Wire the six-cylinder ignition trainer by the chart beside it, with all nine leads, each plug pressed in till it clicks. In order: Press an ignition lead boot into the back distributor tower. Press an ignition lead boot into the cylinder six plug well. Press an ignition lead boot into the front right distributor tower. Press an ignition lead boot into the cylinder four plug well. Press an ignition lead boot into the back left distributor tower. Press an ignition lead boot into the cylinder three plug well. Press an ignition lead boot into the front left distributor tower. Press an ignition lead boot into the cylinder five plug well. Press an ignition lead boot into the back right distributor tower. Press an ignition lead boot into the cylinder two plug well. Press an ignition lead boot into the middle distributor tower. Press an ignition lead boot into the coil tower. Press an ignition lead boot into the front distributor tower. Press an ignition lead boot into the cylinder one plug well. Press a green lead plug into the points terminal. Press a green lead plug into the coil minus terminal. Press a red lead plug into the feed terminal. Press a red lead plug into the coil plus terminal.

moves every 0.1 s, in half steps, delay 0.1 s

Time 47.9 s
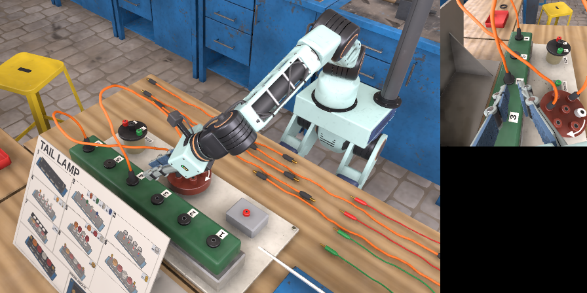C543 R466681424436571531529485594021e566614468

R580502516545458476500
R580508520543458473500
R575510522541460475500
R574512519541460475500
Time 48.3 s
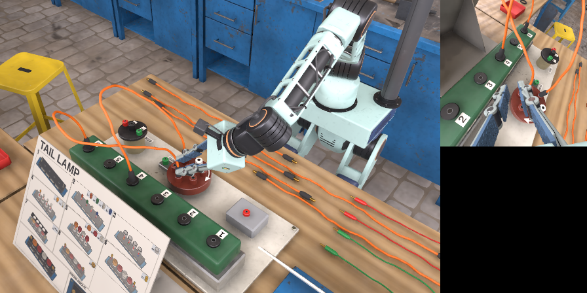C543 R486681428438571534489449586021e576603474

R574514519543460475500
R578518520543458473500
R576518520541458473500
R574518519541458473500
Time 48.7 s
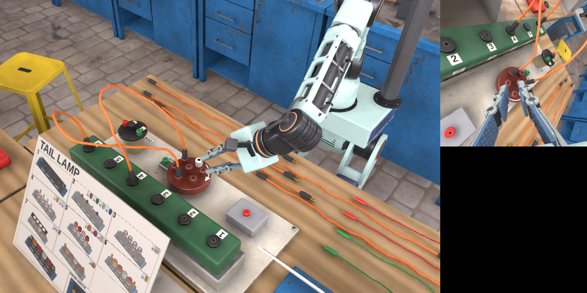C543 R502684432439571536454432557021e581598479

R570518519539460473500
R570520517539460473500
R570520519539460473500
R572522517542458471500
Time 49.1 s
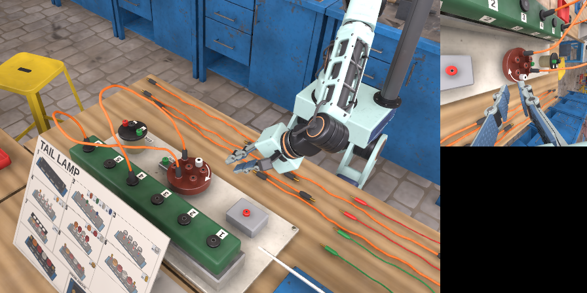C543 R518688436441571539429432517021e584595482

R572524517542458471500
R572526517540458471500
R568526516538460470500
R566528516538460470500
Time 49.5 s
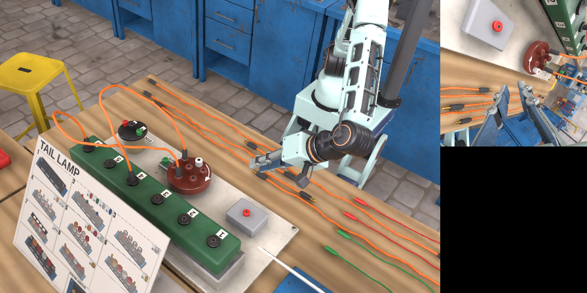C543 R531693440443571541418447478021e586595482

R566534518538458470500
R562540519538458470500
R555548520538458468500
R536552517531466473500
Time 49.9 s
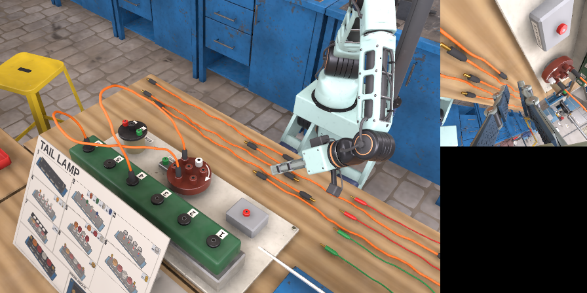C543 R547701444444571544425481436021e587596480

R512550514522478482500
R500538510512488488500
hold
R500502502
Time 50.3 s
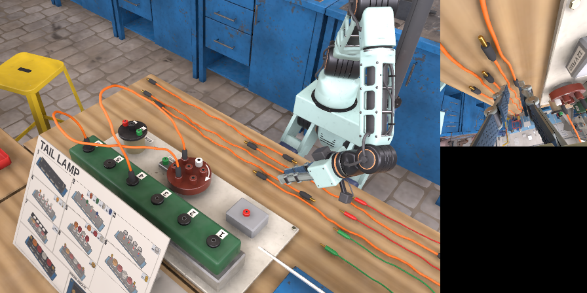C543 R550710447446571546435499424021e586599477

hold
hold
R476506518
R453510534
